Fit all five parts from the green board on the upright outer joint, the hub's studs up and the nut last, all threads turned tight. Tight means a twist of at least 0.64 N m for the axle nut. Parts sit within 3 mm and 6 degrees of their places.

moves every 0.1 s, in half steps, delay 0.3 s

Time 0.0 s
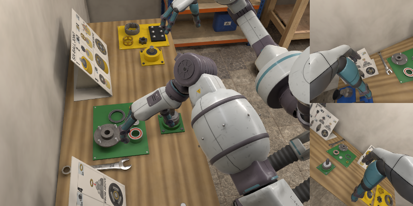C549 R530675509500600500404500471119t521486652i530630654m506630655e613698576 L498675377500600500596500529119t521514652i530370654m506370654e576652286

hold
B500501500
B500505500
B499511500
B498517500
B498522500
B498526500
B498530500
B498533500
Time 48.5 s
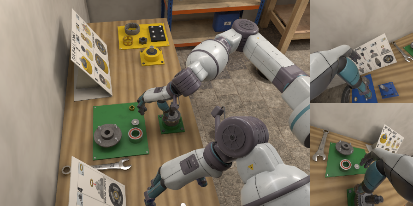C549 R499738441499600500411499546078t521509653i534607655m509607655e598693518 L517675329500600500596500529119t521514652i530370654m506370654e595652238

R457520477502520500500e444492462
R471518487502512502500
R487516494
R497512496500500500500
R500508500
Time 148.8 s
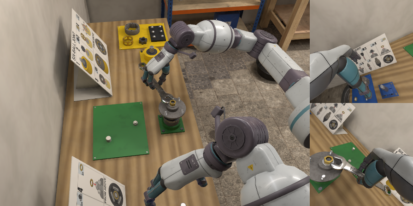C549 R503730479495600501411496454020t521537653i530577654m506577655e629712527 L516675329500600500596500529119t521514652i530370654m506370654e595652238

R505498493
R507498493
R510498490
R514498487t504525492i499485495m501491496
R515498483
R514498485
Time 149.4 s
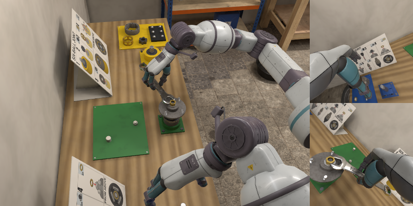C549 R504730478495600501411496454020t521537653i530577654m506577655e630713527 L516675329500600500596500529119t521514652i530370654m506370654e595652238

R510498490
hold
R502498498
hold
R502498498
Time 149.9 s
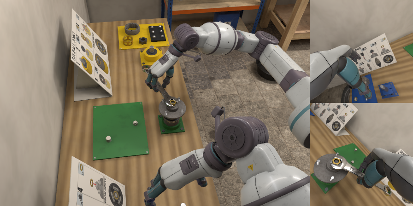C549 R508730475495600501411496454020t521537653i529577654m507577655e632714527 L516675329500600500596500529119t521514652i530370654m506370654e595652238

hold
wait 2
R511498506500514500500e514502501
R523498512500528500500e529510503
R529498513500534500500e531512502
R528498511500532500500
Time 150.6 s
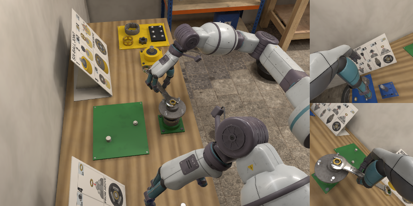C549 R508730475495600501411496455020t521537653i529577654m507577655e632714527 L516675329500600500596500529119t521514652i530370654m506370654e595652238

R526498507500530500500
R525498505500528500500
R525498505502524500500i500484494m500489495
R523498504502522500500
R521498502500520500500
